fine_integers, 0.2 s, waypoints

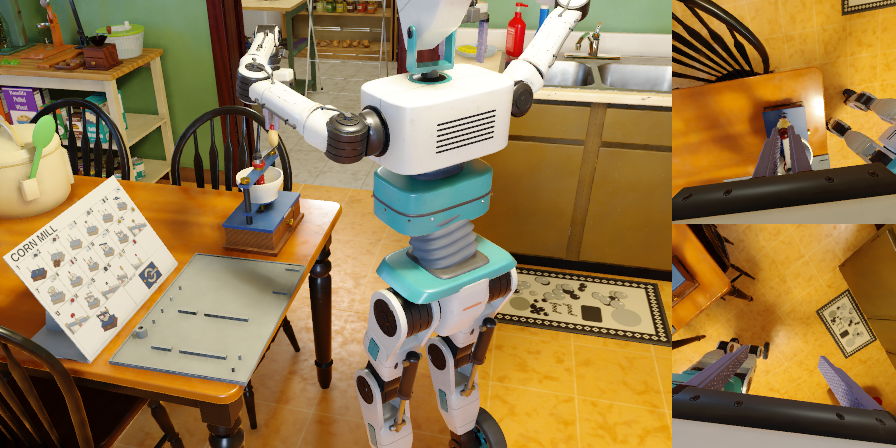R 364 -355 1215, 0 0 -100, 0 -100 0, 128. L 585 171 1063, -4 4 -100, -73 -68 0, 15. Base. Camera -1070 916 1732, 76 -43 -49, -51 -86 -3
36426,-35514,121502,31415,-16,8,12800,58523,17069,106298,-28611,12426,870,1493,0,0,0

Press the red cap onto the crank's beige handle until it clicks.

36420,-35506,121513,31416,-16,8,12800,58495,17086,106285,-28555,12393,798,3194,9,0,0
